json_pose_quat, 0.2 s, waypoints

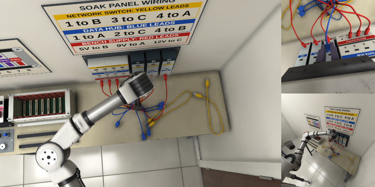R 783 -235 202, 32 -4 -95, 14 99 0, 15. Base. Camera 491 -165 1189, 24 -6 -97, -25 -97 0
{"arm": {"position": [0.783, -0.235, 0.202], "rotation": [0.164, 0.071, 0.984, -0.011], "gripper": 0.015}, "base": [0.000, 0.000, 0.000]}

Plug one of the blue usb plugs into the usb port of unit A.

{"arm": {"position": [0.791, -0.238, 0.202], "rotation": [0.168, 0.075, 0.983, -0.013], "gripper": 0.000}}
